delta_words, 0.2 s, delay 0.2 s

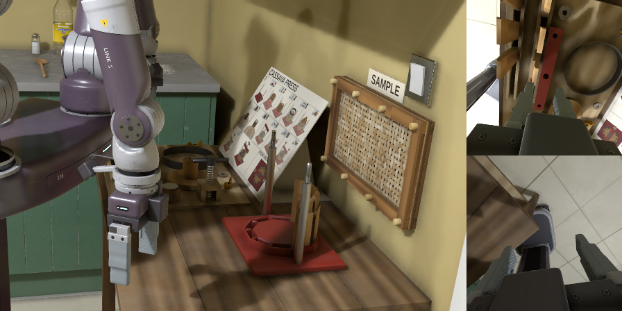R -119 481 866, 0 100 0, -26 0 -96, 94. L -212 461 1657, 1 100 -1, 96 -1 28, 33. Base. Camera 624, 2 33 94, 100 -7 0

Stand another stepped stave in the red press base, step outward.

R right 0 tipaway 0 L left 21 down 2 away 11 tipaway 1 cw 1 tipleft 1 B500500500
